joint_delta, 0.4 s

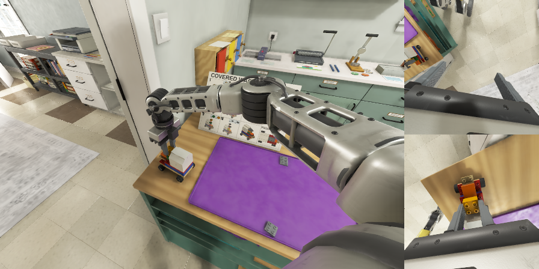R joints 81 14 -99 59 -92 77 12, 547 -86 110, 0 0 -100, 56 -83 0, 30. L joints 133 63 -103 109 -63 108 -132, 359 291 422, 0 0 -100, 0 100 0, 110. Torso joints 459. Base. Head -24 42. Camera 116 -34 559, 68 -30 -67, -41 -91 0

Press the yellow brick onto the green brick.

R498521496538490487519470 L500500500500500500500500 B500500500
